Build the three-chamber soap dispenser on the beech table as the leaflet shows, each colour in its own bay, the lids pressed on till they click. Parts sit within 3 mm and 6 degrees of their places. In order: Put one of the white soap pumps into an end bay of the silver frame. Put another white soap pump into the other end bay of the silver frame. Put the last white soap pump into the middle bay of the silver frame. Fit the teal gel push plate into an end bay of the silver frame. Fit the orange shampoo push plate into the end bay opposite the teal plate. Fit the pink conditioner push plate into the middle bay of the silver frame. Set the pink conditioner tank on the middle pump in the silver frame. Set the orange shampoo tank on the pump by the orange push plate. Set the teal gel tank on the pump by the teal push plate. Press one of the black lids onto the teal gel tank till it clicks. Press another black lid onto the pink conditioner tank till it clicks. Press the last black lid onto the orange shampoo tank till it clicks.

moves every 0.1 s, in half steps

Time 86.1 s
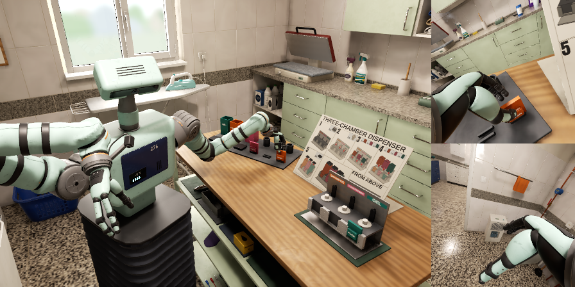C525 R447603384545588487493489401081t513490603i518589604m503590605e358562390 L577669588526594478435500424027t512481604i517441606m503441605e486665579

hold
hold
hold
Lt500494501i501504501m500504501
hold
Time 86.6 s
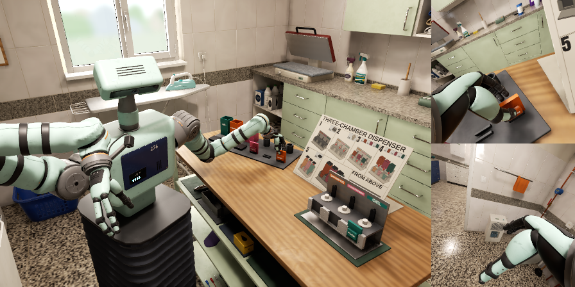C525 R447603384545588487493489401081t513490603i518589604m503590605e358562390 L577671588526594478436500423023t512478605i518442606m503443606e485665579

Lt500493501m500504501
Lt501492500i500504500m500504501
Lt501493499i500505499m500505500
Li500506499m500505499
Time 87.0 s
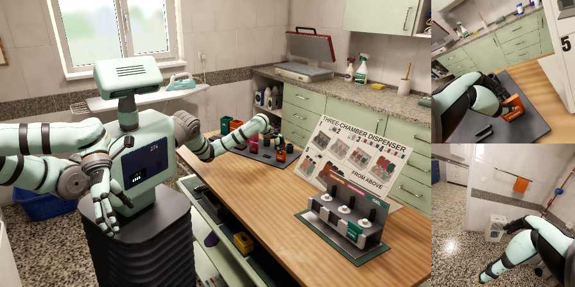C525 R447603384545588487493489401081t513490603i518589604m503590605e358562390 L577671588526594478436500423009t513470605i518448606m503448606e485665579

Li500506499m500506498
Lm500504499
hold
Lt500498500i499504499m500503500
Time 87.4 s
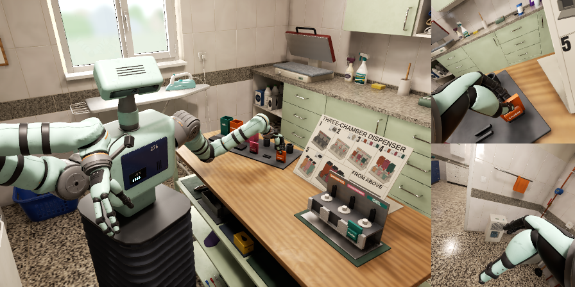C525 R447603384545588487493489401081t513490603i518589604m503590605e358562390 L577670588526594478436500423005t513470605i518452606m503452606e485665579

Lt499496499i499505498m500504499
Lt499494499i499506498m501505499
L500492500t499493498
L500472500t500491497m501504498
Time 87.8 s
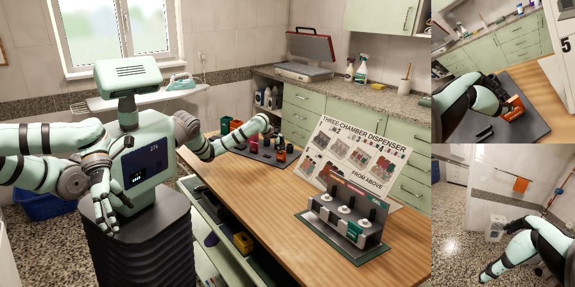C525 R447603384545588487493489401081t513490603i518589604m503590605e358562390 L577670588526594478436500423003t513470605i517454605m504454606e486665579

L498450494t500490497
L502448464499504498500
L504458430498508499500
L507468406497510497500
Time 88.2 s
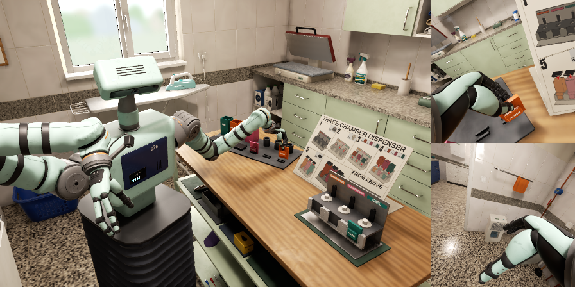C525 R447603384545588487493489401081t513490603i518589604m503590605e358562390 L578660577527593476433500426003t513469605i517454605m504454606e491663579

L507474393495512497500
L507478387495512497500
L507478387495512497500
L508478389494512495500
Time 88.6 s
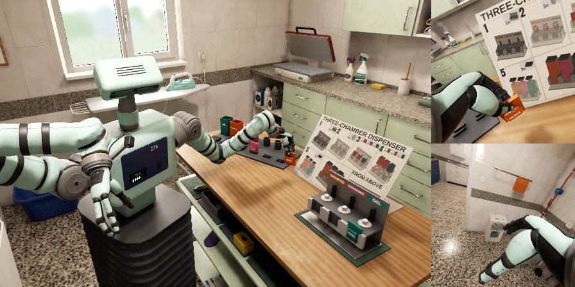C525 R447603384545588487493489401081t513490603i518589604m503590605e358562390 L580656552527592471427500432003t513469605i517454605m504454606e499664573

L508478389494512495500
L508478389493512498500
L507478387493514498500e550502445
L508478389494514495500
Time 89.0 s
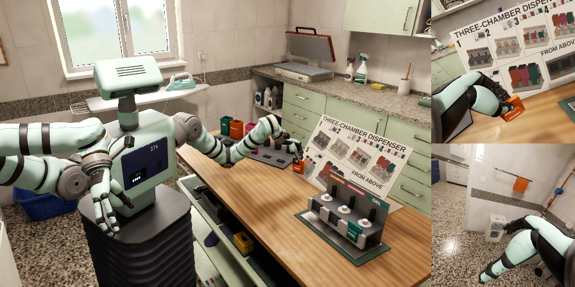C525 R447603384545588487493489401081t513490603i518589604m503590605e358562390 L583652527526590465421499439003t513469605i517454605m504454606e509664563

L508476389494512495500
L506476389495512497500
L506478389495512497500
L506478389493512496500
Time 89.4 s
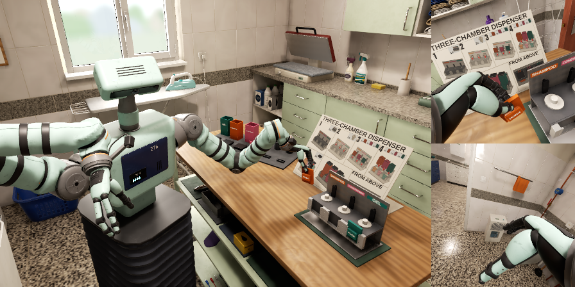C525 R447603384545588487493489401081t513490603i518589604m503590605e358562390 L585647502525588460416499446003t513469605i517454605m504454605e520663548

L506478389493512496500
L507480393494512495500
L506488402494512495500
L504512438
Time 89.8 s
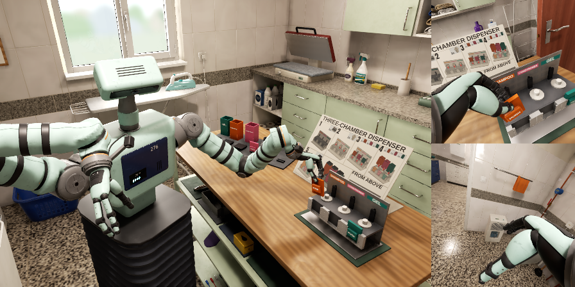C525 R447603383545588487493489401081t513490603i518589604m503590605e358562390 L586645479524586455412500453003t513469605i517454605m504454605e526660534

L501532477498504499500
L498524499
L497506503
hold
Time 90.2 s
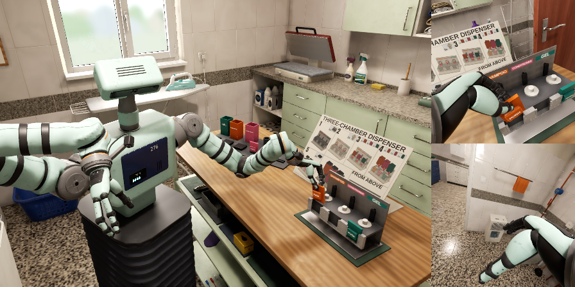C525 R447603384545588487493489401081t513490603i518589604m503590605e358562390 L586649478524586454411500454003t513469605i517454605m504454605e525661535

hold
L501500502498502501500
L501504502498504501500
L501508502
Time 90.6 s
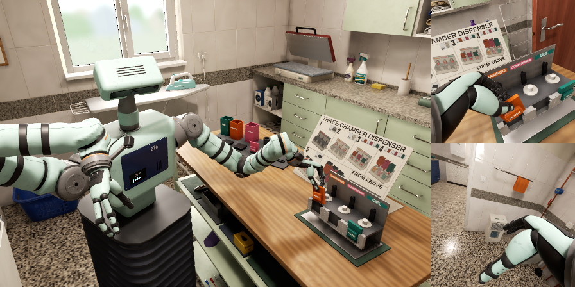C525 R447603383545588487493489401081t513490603i518589604m503590605e358562390 L587651478523586453410499456003t513469605i517454605m504454605e525661536

L499510502e500498513
L499508504
L502504506
L498500507501500502500
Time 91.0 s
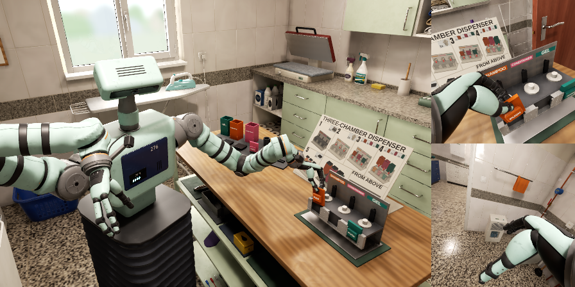C525 R447603384545588487493489401081t513490603i518589604m503590605e358562390 L587653478522586453410499456003t513469605i517453605m504454605e525661538

L495498510503500503500
L498498501512500505500
L503500491519500509500
L504504486521500513500
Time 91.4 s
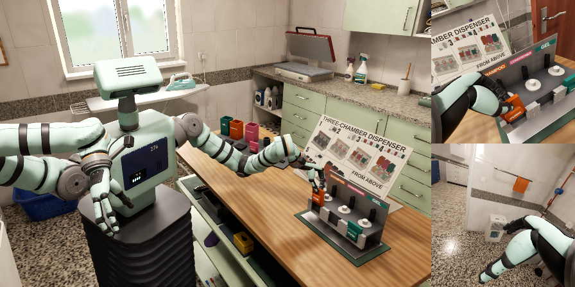C525 R447603384545588487493489401081t513490603i518589604m503590605e358562390 L587654478517591462410499456003t513469605i517454605m504454606e526660535

L504504486517500509500
L502502493512500505500
L498498501
hold
